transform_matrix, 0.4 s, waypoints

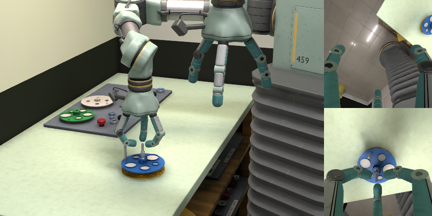R 436 -290 870, 0 0 -100, -94 35 0, 27, tips 0 -22 132, 19 10 132, -19 10 133. L 518 45 1122, 0 0 -100, 0 -100 0, 142, tips 0 82 147, 71 -41 147, -71 -41 147. Base. Camera 1269 656 1430, -65 -68 -34, -72 69 -1
right matrix: -0.346 -0.938 0.002 0.436 -0.938 0.346 0.001 -0.290 -0.002 -0.002 -1.000 0.870; gripper: 0.027; thumb: 0.000 -0.022 0.132; index: 0.019 0.010 0.132; middle: -0.019 0.010 0.133
left matrix: 1.000 0.001 -0.002 0.518 0.001 -1.000 0.001 0.045 -0.002 -0.001 -1.000 1.122; gripper: 0.142; thumb: 0.000 0.082 0.147; index: 0.071 -0.041 0.147; middle: -0.071 -0.041 0.147
base: 0.000 0.000 0.000

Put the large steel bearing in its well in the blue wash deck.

right matrix: 0.120 -0.993 -0.002 0.367 -0.993 -0.120 -0.004 -0.434 0.003 0.002 -1.000 0.862; gripper: 0.031; thumb: 0.000 -0.024 0.132; index: 0.021 0.012 0.132; middle: -0.020 0.012 0.132
left matrix: 1.000 0.001 -0.002 0.517 0.001 -1.000 0.002 0.044 -0.002 -0.002 -1.000 1.122
base: 0.000 0.000 0.001
